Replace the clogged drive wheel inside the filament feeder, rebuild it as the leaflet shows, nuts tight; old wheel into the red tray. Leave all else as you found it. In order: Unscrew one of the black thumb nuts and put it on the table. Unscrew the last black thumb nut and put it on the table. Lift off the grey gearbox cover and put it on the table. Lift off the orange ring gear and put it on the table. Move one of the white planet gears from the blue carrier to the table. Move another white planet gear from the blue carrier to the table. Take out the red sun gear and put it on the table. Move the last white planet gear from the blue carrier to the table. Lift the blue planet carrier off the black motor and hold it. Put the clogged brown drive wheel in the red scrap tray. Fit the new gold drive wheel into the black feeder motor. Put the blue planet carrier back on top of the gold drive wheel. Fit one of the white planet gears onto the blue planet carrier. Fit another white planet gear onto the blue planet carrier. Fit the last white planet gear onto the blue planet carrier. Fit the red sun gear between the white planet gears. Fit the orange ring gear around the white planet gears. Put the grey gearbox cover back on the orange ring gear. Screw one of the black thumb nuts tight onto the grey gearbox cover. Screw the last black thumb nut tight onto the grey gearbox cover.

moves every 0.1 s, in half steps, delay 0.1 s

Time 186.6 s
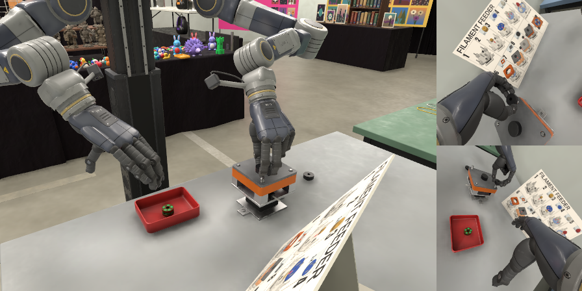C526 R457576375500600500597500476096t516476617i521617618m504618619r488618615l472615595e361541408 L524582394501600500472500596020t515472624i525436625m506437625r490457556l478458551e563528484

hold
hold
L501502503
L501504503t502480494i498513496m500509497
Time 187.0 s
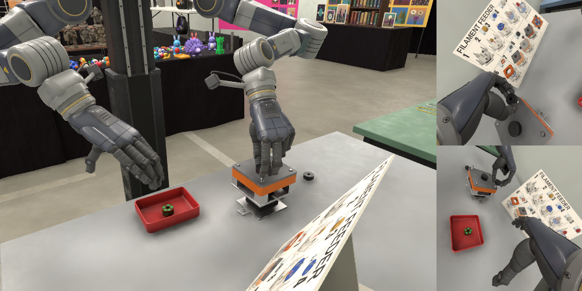C526 R457576375500600500597500476096t516476617i521617618m504618619r488618615l472615595e361541408 L524583394501600500472500596020t516471624i524435625m506437625r490457556l478458551e563529484

L501506503t501484496i498511497m500507498
L499508502t501484495
L499512502i498510497
L499514502
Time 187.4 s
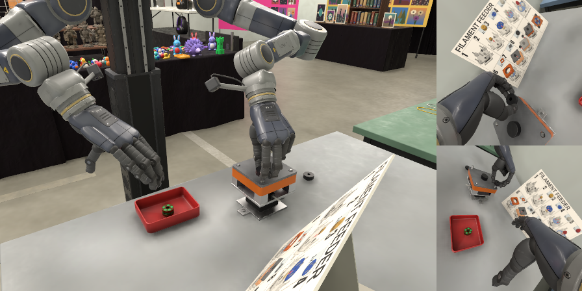C526 R457576375500600500597500476096t516476617i521617618m504618619r488618615l472615595e361541408 L524585394501600500472500596021t516472624i524435625m506437626r490457556l478458551e563530484

L499510502
L501506503499506502500
L498502503499534502500e514474512
L498500503502564501500e524446514
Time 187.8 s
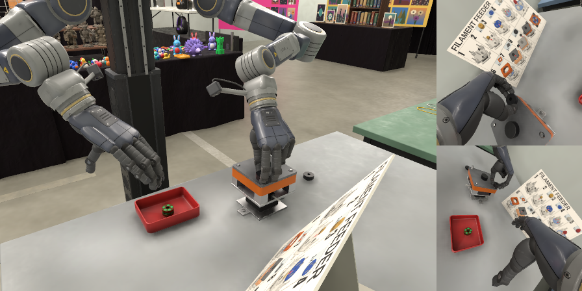C526 R457576375500600500597500477096t516476617i521617618m504618619r488618615l472615595e361541408 L525587394500600500483500599021t516472624i523435625m505437625r490457556l478458551e564528486

L498500503502574501500t502480494i498511497m501508497
L498500503500570500500t502478493i498513496m501509496
L500500504500566500500t502476492i498514496m500510496
L500500504500564500500
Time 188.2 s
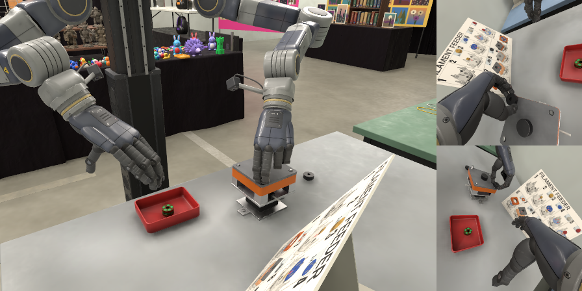C526 R457576375500600500597500476096t516476617i521617618m504618619r488618615l472615595e361541408 L525587393501600501536499593021t516472624i523435625m506437625r490457556l478458551e567520487

L498500503500568500500i498514495
L499500502500574500500t501476492
L498498503499572502500e470550467
L498498503499544502500
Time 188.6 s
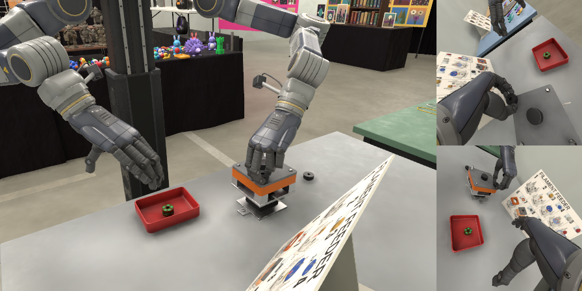C526 R457576375500600500597500476096t516476617i521617618m504618619r488618615l472615595e361541408 L524587393500600500578500563021t516472624i523435625m506437625r490457556l478458551e563528483

hold
L500498504500502500500
hold
hold
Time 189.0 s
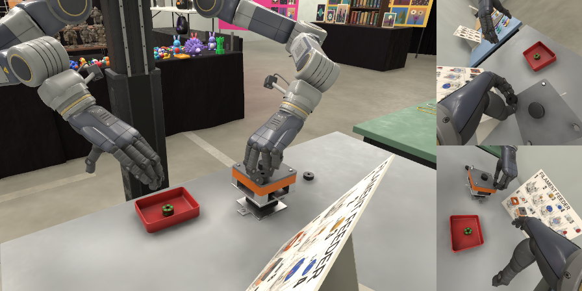C526 R457576375500600500597500476096t516476617i521617618m504618619r488618615l472615595e361541408 L524587393499600500582501558020t515472624i523435625m506437625r490457556l478458551e562529482

L501500503501468498500t501482494i499511497m500508497
L499498502501440498500t500494498i500504499m500503499
L496496500498456499500t501501500i500499500m500499500
L493494492t501502500i499497500m500498500
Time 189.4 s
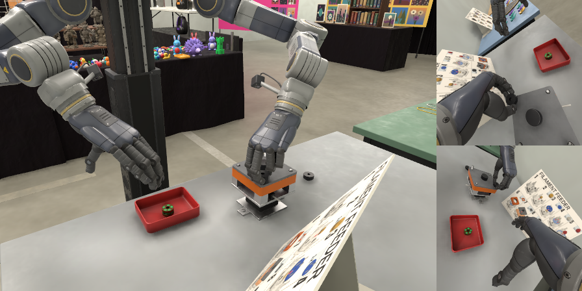C526 R457576375500600500597500476096t516476617i521617618m504618619r488618615l472615595e361541408 L524586393500600500562500578023t513474624i523435625m506436626r490457556l478458551e564529486

L498494476t502502500i499496500m500497500
L502496464t501501500i500495500m500495500
L491496460t500500499i501495500m500492500r500500503l501502502
L476498466r500501504l500501503
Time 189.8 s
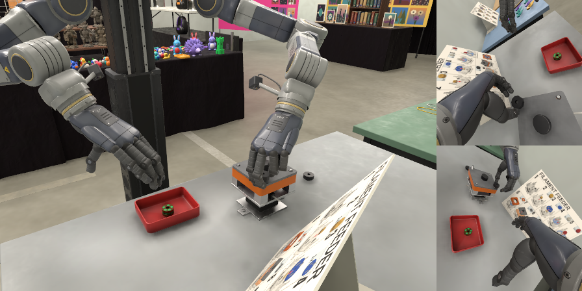C526 R457576375500600500597500477096t516476617i521617618m504618619r488618615l472615595e361541408 L524586387500600500562500579039t514484625i523430625m506431625r490457557l478459551e562528480

L463498481t501494499r500502507l501502506e489492471
L456498500t504492499r500501504
L462498522t507492500r500499503l500500503
L475500539t509497501r500500502l500500502
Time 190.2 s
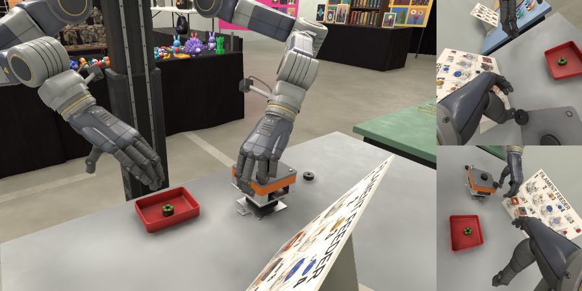C526 R457576375500600500597500476096t516476617i521617618m504618619r488618615l472615595e361541408 L517586385500600500562500578032t511474623i523428625m506427626r490459563l479460557e561527477

L500500544t508502501r500500502l500500502
L522500538t504504501
L536502521t501505501r500501501
L538502501t498504501r500501501e503498506
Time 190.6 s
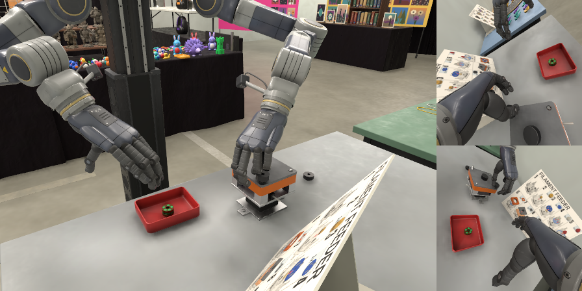C526 R457576375500600500597500476096t516476617i521617618m504618619r488618615l472615595e361541408 L520586393500600500562500579033t521475624i523428625m506427626r490459565l478460559e563528484

L531500481t495505501
L522500466t492503500r500500501
L499500461t491498500
L477498464t492494499
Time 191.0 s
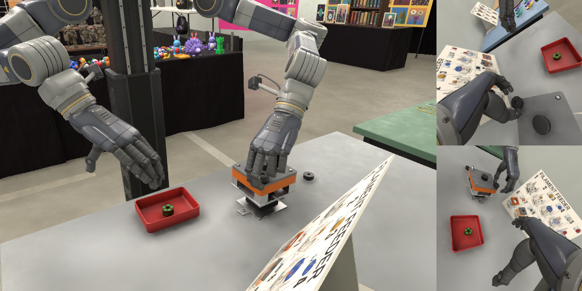C526 R457576375500600500597500477096t516476617i521617618m504618619r488618615l472615595e361541408 L524586387500600500562500579044t516487625i523428625m506427626r490460566l478460559e562528480

L463498481t496491499
L456498500t501490499
L461498519t505491499e503496502
L474498538t508495500e511496518
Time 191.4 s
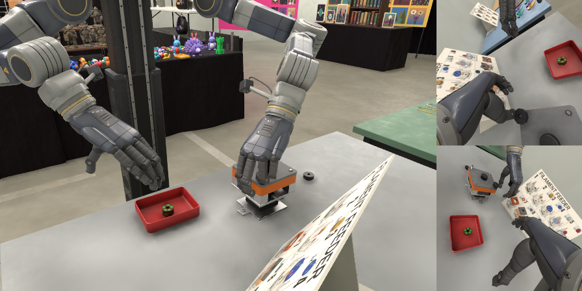C526 R457576375500600500597500476096t516476617i521617618m504618619r488618615l472615595e361541408 L517586385500600500562500578032t508474623i523428625m506427626r490460566l478460559e561527477

L499500543t509501501e514500531
L521502540t507505502
L537502524t504509502
L544502504t500511502
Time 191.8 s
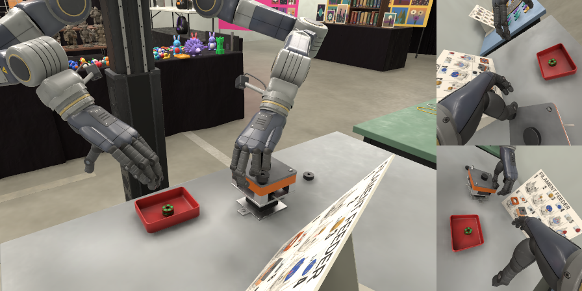C526 R456576375500600500597500476096t516476617i521617618m504618619r488618615l472615595e361541408 L519586392500600500562500579028t521471623i523428625m506427626r490460566l478460559e564528484

L536502481t496511501
L523500464500500500500t491508501
L499500461t490502500
L479498465t492496500
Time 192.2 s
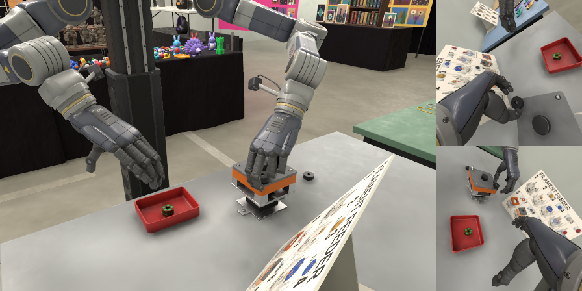C526 R457576375500600500597500477096t516476617i521617618m504618619r488618615l472615595e361541408 L524587387500600501562500579046t516488625i523428625m506427626r490460566l478460559e562528480

L463498481t495493499e490492473
L454496499t499490499
L460496521t504490499
L472498537t510492500
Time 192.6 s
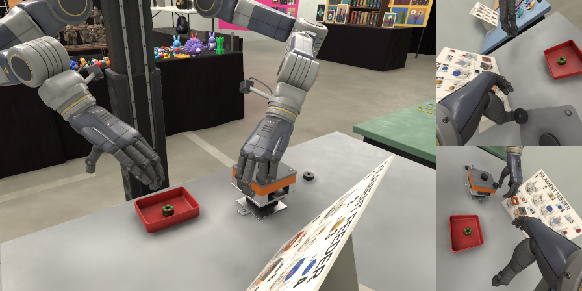C526 R457576375500600500597500476096t516476617i521617618m504618619r488618615l472615595e361541408 L517586385500600500562500578034t504477623i523428625m506427626r490460566l478460559e561527477

L498500545t512499501
L520502541t511505502
L537504524t506509502
L544502504t501511503e504498509
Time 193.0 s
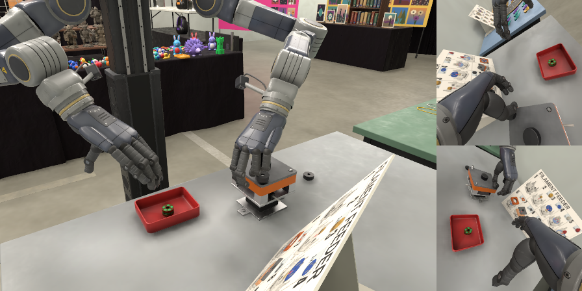C526 R456576375500600500597500476096t516476617i521617618m504618619r488618615l472615595e361541408 L519586392500600500562500578029t521471623i523428625m506427626r490460566l478460559e563528484

L536502481t497511502e497496489
L523500467t493509501e490498473
L499500461t491502500e486498464
L477498464t491496500
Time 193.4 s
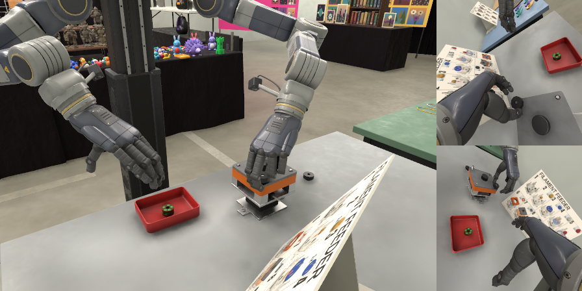C526 R457576375500600500597500477096t516476617i521617618m504618619r488618615l472615595e361541408 L524587387500600501562500579047t519489625i523428625m506427626r490460566l478460559e562528480

L464498479t494491499
L457498499t499488499
L460498521t504488499
L470498536t509490500
